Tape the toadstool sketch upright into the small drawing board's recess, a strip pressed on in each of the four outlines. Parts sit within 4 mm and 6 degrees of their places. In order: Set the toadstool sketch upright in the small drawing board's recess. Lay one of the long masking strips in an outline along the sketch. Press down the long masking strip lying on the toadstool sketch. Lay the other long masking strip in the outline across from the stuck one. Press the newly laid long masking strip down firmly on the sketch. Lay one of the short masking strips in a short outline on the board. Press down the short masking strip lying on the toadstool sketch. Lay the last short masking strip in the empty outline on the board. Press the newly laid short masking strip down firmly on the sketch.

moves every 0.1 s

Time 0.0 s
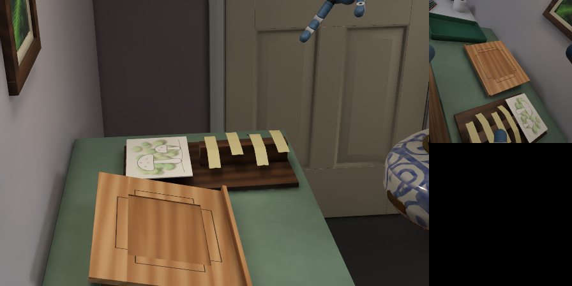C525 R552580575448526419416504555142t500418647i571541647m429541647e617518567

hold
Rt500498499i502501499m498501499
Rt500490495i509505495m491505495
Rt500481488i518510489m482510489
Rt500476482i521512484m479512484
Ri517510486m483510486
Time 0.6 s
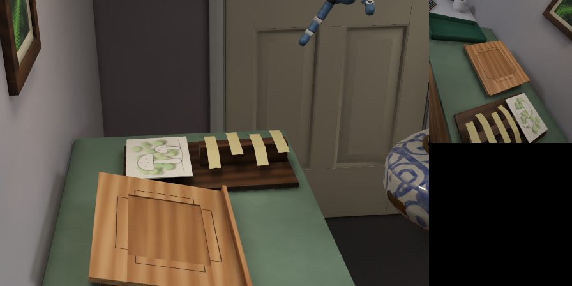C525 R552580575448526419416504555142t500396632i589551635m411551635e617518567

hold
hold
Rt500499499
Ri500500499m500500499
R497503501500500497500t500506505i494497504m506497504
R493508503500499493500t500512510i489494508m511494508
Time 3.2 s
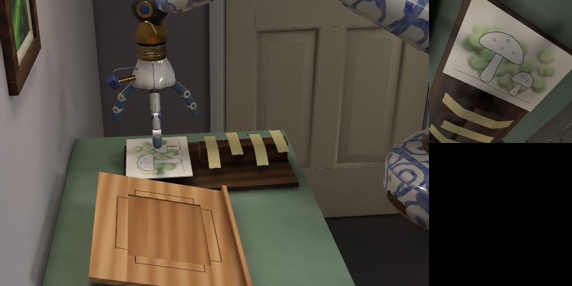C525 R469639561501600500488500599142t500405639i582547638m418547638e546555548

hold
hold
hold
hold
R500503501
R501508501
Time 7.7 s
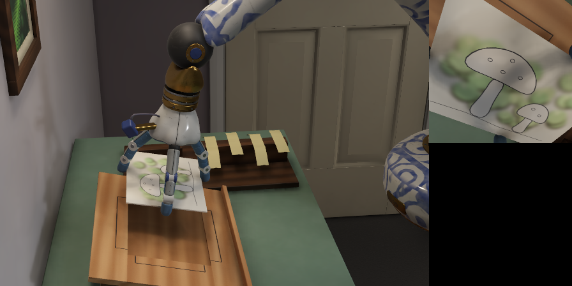C525 R479640499479598499489499599142t500416645i573542645m425543644e560538520

R505519461499500504500t500502501i494499503m507498503
R501520473
R498519485
R497516494500500501500
R498511498
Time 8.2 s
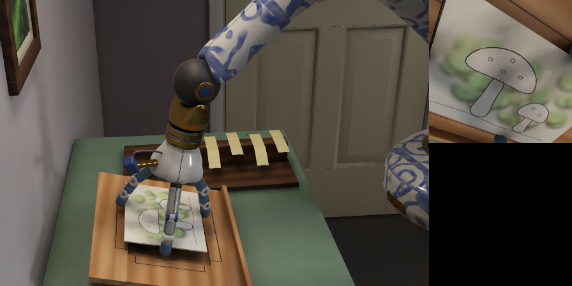C525 R479649489477597498489499599142t500416645i573542646m425543645e557543512

hold
hold
R500500501
hold
R500500500
hold
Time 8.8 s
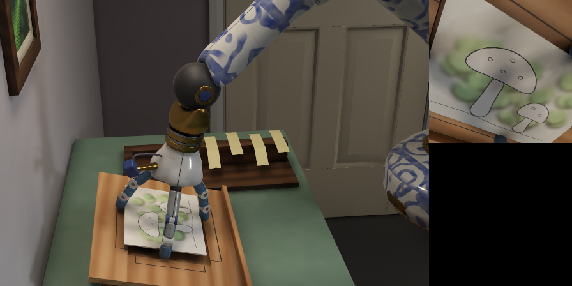C525 R478651488476597498489499599142t500416645i573542646m425543645e557544512

R501500499
R502501498
R503502497
R503503497
R503503498
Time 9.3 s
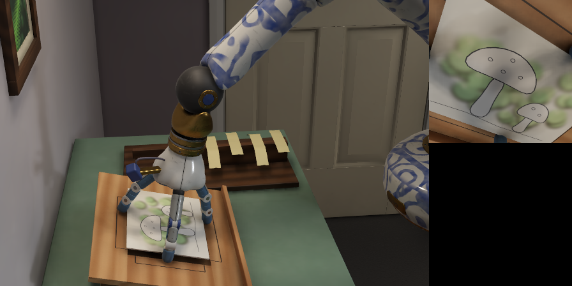C525 R480652487476597498489499599142t500416645i573542646m425543645e557544511

R502502499499500500500
R501501499t500501501i495498502m505498502
Rt500501500i498499501m502499501
Rt500500499i501500500m499500500
Rt500499499i501501499m499501499
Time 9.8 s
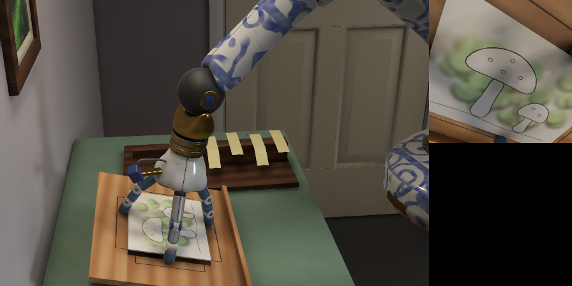C525 R480652487476597497489500599142t500416645i574543645m424543644e557543511

Rt500498499i502501499m499501499
Rt500497498i502502498m498502498
Rt500494497i506503496m495503497
Rt500494497i505503496m496502497
hold
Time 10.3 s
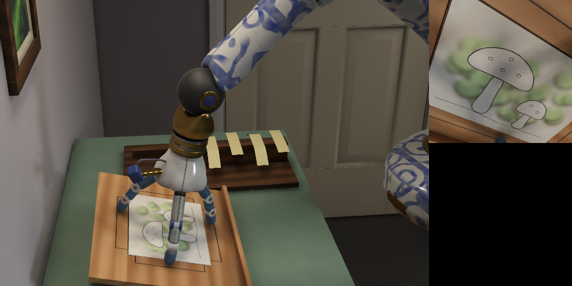C525 R480652487476597497489500599142t500409641i579546642m420546641e557544511

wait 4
Rm501500500
hold
hold
hold
R502496500t500502501i498499501m501499501
R503493500499499500500t500504502i494496503m503498502
Rt500503502i496498503m501500501
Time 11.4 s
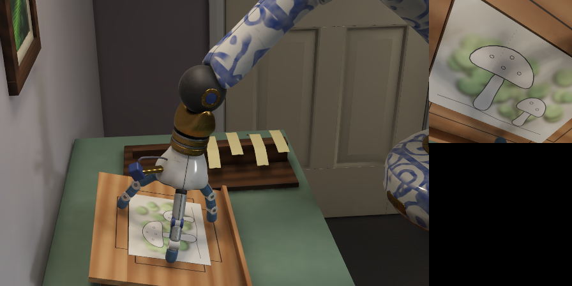C525 R481651487476597497488500599142t500410642i578545642m422545641e558542512

Rt500507504i493496504m505497503
R500500500t500511504i491495504m509495505
Rt500510503i490494503m509494504
Rt500507502m508495503
Rt500504500i495497500m506496501
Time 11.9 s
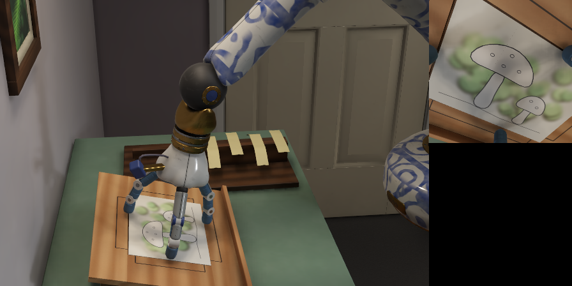C525 R481651487476597496488501599140t500422647i566538647m431539646e558542512

Rt500503500i496498500m505497501
Rt500503500m504498500
Rt500503500
Rt500501500i499499500m501500500
Rt500502501i494496501m505497501
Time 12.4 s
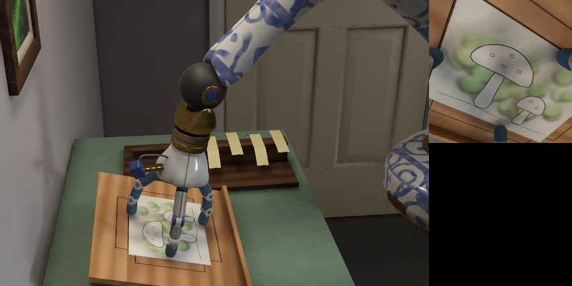C525 R481651487476597496488501599128t500427647i561535647m438536647e558542512

Rt500501500i501500500m501500500
R500503500t500502501i497499501m504498501
R499506500t500500499i503502499m498501499
R498504500
R498502499
hold
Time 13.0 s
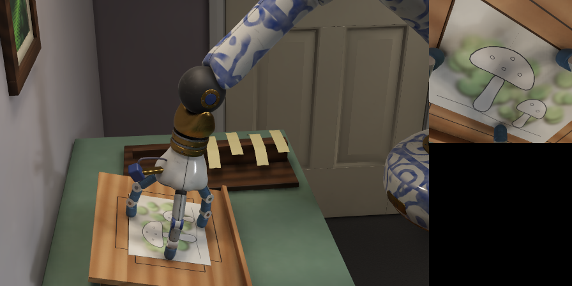C525 R480652487476597497488500599127t500428647i561536647m438536646e557543511

R499502499i502500500
R499501499
R500499499
R501497500499501500500i500499500m500500501
R501495500
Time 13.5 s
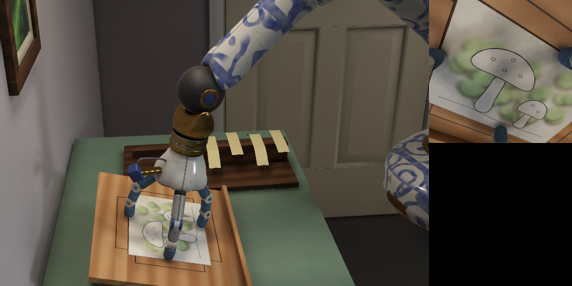C525 R480652486476597497488500599129t500428646i564536646m437536646e558543511

R501496500500500500500i499500500
R501498500m501499500
hold
hold
R500503500
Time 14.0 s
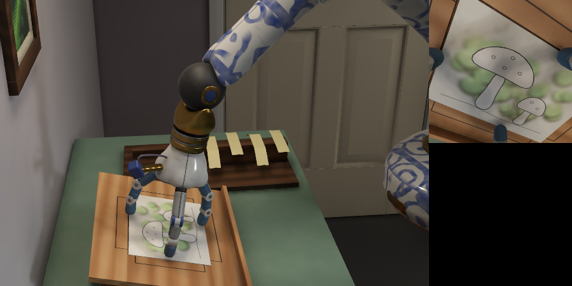C525 R481650486476597497488501599128t500428646i563536646m438536647e558542511

R500506500500499500500
R500505500
R499502499
hold
R498501498
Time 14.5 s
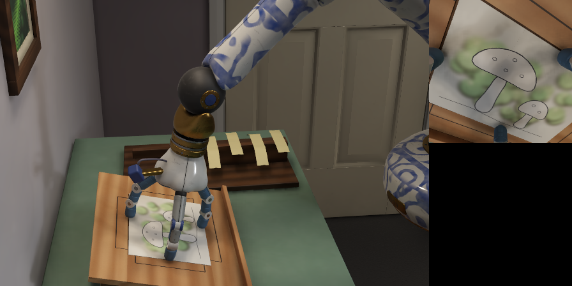C525 R480652486476597497488500599129t500428646i562537646m437536646e557543511

hold
R500499499i500499501
R501497500
R501495500
R501496500
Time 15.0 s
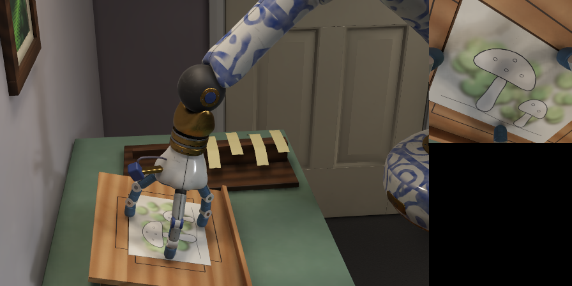C525 R480651486476597497488501599128t500428646i563536647m437536646e558543511

hold
R500499500
hold
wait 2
R500504500
R501507500
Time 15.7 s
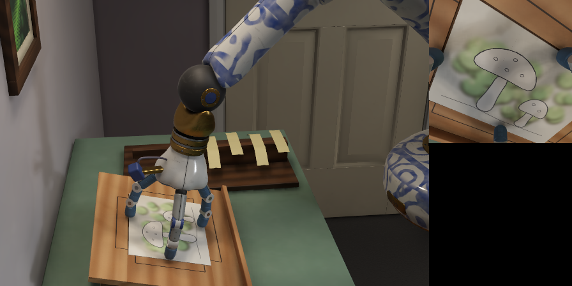C525 R481651485477597496488501599128t500428646i563536647m438536646e558543511

R500505499
R499502499
Ri499500499
R499501498
hold
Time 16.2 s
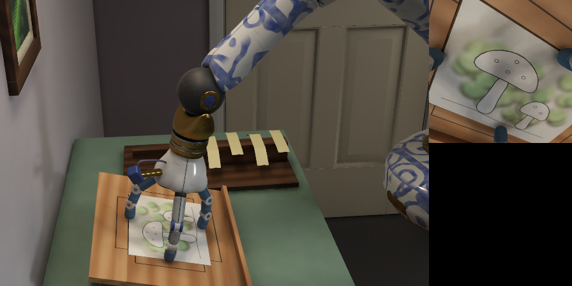C525 R480652485477597497488500599129t500428646i563537646m437537646e557544510

R500499499
R500497500i500499500
R501495500
R501496500
hold
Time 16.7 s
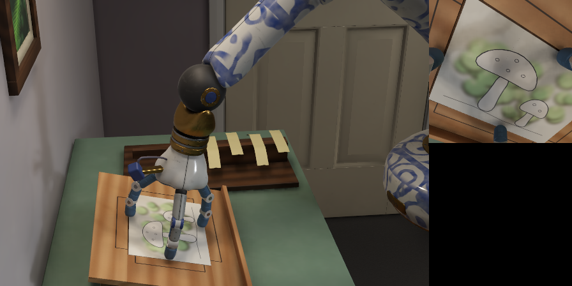C525 R481650485476597496488501599128t500428646i562536646m438536646e558543511

R500499500
hold
hold
hold
R501501504t500505500i496498500m504498500
R501502509
